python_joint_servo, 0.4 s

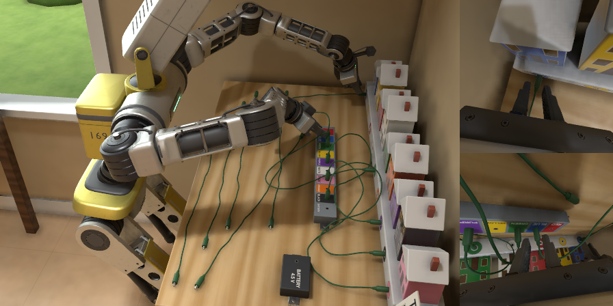R joints 103 -11 -112 86 -128 54 88, 484 196 68, 64 37 -67, -51 86 -1, 22. L joints 106 52 -121 69 -104 58 -158, 609 477 60, 43 34 -84, 4 -93 -36, 22. Torso joints 301. Base. Camera 417 -1077 951, -12 78 -61, 99 14 -2
right.servo_j([1.796, -0.183, -1.949, 1.492, -2.226, 0.935, 1.528])
right.gripper.move(0.022)
left.servo_j([1.842, 0.913, -2.110, 1.208, -1.822, 1.014, -2.755])
left.gripper.move(0.022)
torso.move(0.301)
base.move(0.000, 0.000, 0.000)

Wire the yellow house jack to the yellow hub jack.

right.servo_j([1.971, -0.035, -1.836, 1.670, -1.787, 1.056, 1.204])
right.gripper.move(0.025)
left.servo_j([2.029, 0.926, -2.070, 1.279, -1.782, 1.303, -2.510])
left.gripper.move(0.025)
